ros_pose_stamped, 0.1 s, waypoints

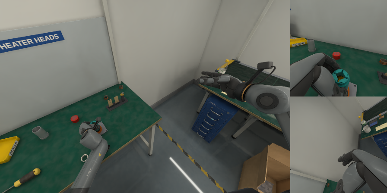R 484 -317 439, 63 76 -19, 68 -65 -34, 96, tips 17 -13 122, 29 106 123, 6 107 125, -18 107 121. L 581 239 71, 59 -22 -77, -37 -93 -2, 41, tips 17 -17 123, 26 -75 125, 6 -75 125, -14 -43 57. Base. Head -10 45. Camera 128 -15 727, 70 -12 -70, -17 -99 0
right_pose: {position: {x: 0.4838, y: -0.3170, z: 0.4394}, orientation: {x: -0.747, y: -0.200, z: -0.517, w: 0.368}}
right_gripper: {position: 0.0960}
right_thumb: {thumb_x: 0.0168, thumb_y: -0.0127, thumb_z: 0.1219}
right_index: {index_x: 0.0291, index_y: 0.1060, index_z: 0.1235}
right_middle: {middle_x: 0.0056, middle_y: 0.1070, middle_z: 0.1246}
right_ring: {ring_x: -0.0180, ring_y: 0.1068, ring_z: 0.1211}
left_pose: {position: {x: 0.5814, y: 0.2387, z: 0.0713}, orientation: {x: 0.924, y: -0.183, z: 0.331, w: 0.055}}
left_gripper: {position: 0.0415}
left_thumb: {thumb_x: 0.0174, thumb_y: -0.0172, thumb_z: 0.1235}
left_index: {index_x: 0.0261, index_y: -0.0753, index_z: 0.1246}
left_middle: {middle_x: 0.0056, middle_y: -0.0752, middle_z: 0.1246}
left_ring: {ring_x: -0.0136, ring_y: -0.0430, ring_z: 0.0566}
base: {forward: 0.0000, left: 0.0000, turn_left: 0.000}
head: {pan: -0.171, tilt: 0.778}

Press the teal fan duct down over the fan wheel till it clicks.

right_pose: {position: {x: 0.4857, y: -0.3168, z: 0.4390}, orientation: {x: -0.747, y: -0.199, z: -0.516, w: 0.368}}
left_pose: {position: {x: 0.5812, y: 0.2394, z: 0.0537}, orientation: {x: 0.926, y: -0.182, z: 0.325, w: 0.057}}
left_gripper: {position: 0.0272}
left_thumb: {thumb_x: 0.0213, thumb_y: -0.0622, thumb_z: 0.1065}
left_index: {index_x: 0.0241, index_y: -0.0512, index_z: 0.1177}
left_middle: {middle_x: 0.0056, middle_y: -0.0511, middle_z: 0.1157}
left_ring: {ring_x: -0.0135, ring_y: -0.0430, ring_z: 0.0567}
